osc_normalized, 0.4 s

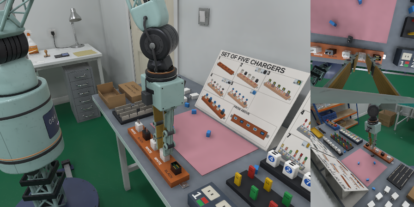R 616 -294 73, 0 -1 -100, 42 -91 1, 32. Base. Camera 573 -895 536, 3 89 -45, 100 -6 -5

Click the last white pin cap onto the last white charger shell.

[-0.002, 0.001, -0.035, 0.000, 0.000, 0.000, 0.51, 0.000, 0.000, 0.000]
